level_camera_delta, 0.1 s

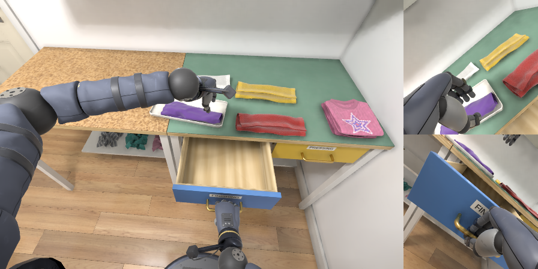R 63 713 211, 0 93 36, 1 -36 93, 0, tips 15 46 123, 21 53 125, 4 47 123, -13 49 121, -28 57 109. L 27 450 481, 13 98 14, -28 17 -94, 31, tips 15 -24 124, 21 -69 125, 4 -69 126, -12 -70 121, -28 -72 110. Base. Head 5 52. Camera 1401, 0 79 62, 100 0 0

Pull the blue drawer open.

R499499495500500500500t505530483i499480491m501494496r501496498l501496499 L500499499500500500501t500500500i500500500m500500499r499500500l500500500 B500500500
